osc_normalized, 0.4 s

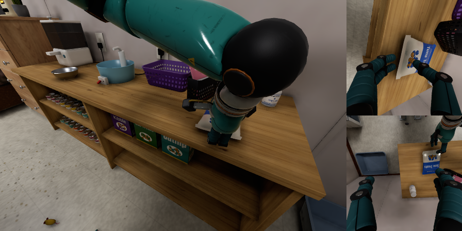R 514 -108 331, 0 0 -100, 0 100 0, 126, tips 0 -75 146, 12 74 147, -12 74 147. L 465 87 55, 56 19 -81, 77 23 59, 36, tips 0 27 145, 12 -26 147, -12 -26 147. Camera 168 45 275, 71 42 -56, 51 -86 0

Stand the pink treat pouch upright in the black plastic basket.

[0.000, 0.000, 0.000, 0.000, 0.000, 0.000, -1.00, 0.000, 0.000, 0.000, 0.000, 0.000, 0.000, 0.000, 0.000, 0.000, 0.126, 0.007, -0.181, -0.016, 0.004, 0.029, 0.42, 0.000, 0.000, 0.000, 0.000, 0.000, 0.000, 0.000, 0.000, 0.000]
